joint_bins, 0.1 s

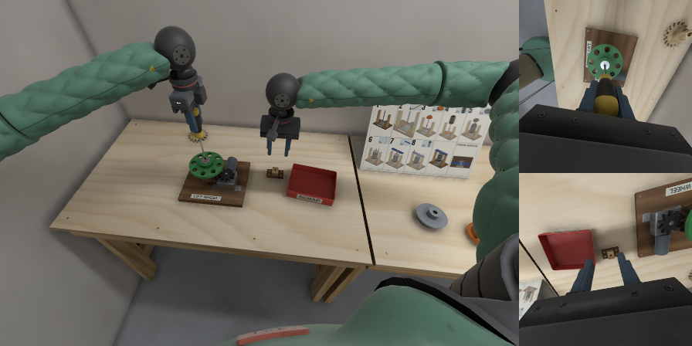R joints 83 59 -95 124 -99 83 -90, 630 -251 196, 0 0 -100, 41 91 0, 42. L joints 78 27 -76 105 -99 100 138, 722 -24 292, 0 -2 -100, 88 -48 1, 29. Torso joints 765. Base. Head -18 49. Camera 139 -27 720, 62 -20 -76, -31 -95 0

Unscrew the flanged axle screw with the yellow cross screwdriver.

128 128 128 128 128 128 128 98 129 128 127 128 129 127 92 1 128 128 128 128 128 128
